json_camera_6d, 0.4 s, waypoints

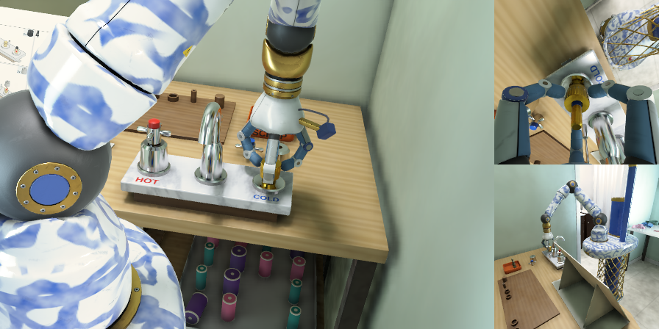R 40 12 853, -10 85 52, -93 12 -36, 38, tips 0 -27 132, 24 13 133, -23 13 132. Base. Camera 1372, 10 -85 -52
{"arm": {"position": [0.040, 0.012, 0.853], "rotation": [0.368, 0.518, -0.772, -0.925, 0.118, -0.361], "gripper": 0.038, "thumb": [0.000, -0.027, 0.132], "index": [0.024, 0.013, 0.133], "middle": [-0.023, 0.013, 0.132]}, "base": [0.000, 0.000, 0.000]}

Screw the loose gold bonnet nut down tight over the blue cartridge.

{"arm": {"position": [0.040, 0.012, 0.853], "rotation": [0.940, 0.251, -0.231, -0.327, 0.468, -0.821], "gripper": 0.029, "thumb": [0.000, -0.022, 0.132], "index": [0.020, 0.012, 0.132], "middle": [-0.019, 0.011, 0.132]}, "base": [0.000, 0.000, 0.000]}
